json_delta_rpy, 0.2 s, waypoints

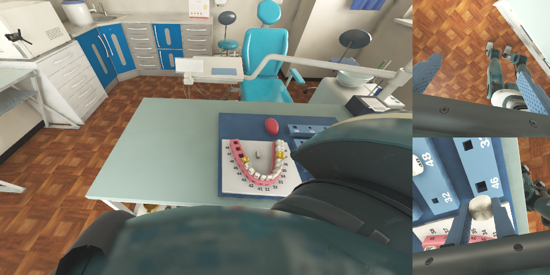R 106 -500 104, 0 0 -100, -79 61 0, 29. L 361 321 470, 0 0 -100, 0 -100 0, 110. Base. Head -30 48. Camera 97 -39 538, 58 -33 -74, -50 -87 0

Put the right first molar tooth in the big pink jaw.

{"right": {"position": {"x": 24.4, "y": 18.2, "z": 24.0}, "rotation": {"roll": 0.0, "pitch": 0.0, "yaw": -9.0}, "grip": 0.18}, "left": {"position": {"x": 0.2, "y": -0.2, "z": 0.5}}, "base": {"forward": 0.1, "left": 0.1, "turn_left": 0.0}, "head": {"pan": 0.2, "tilt": -0.1}}
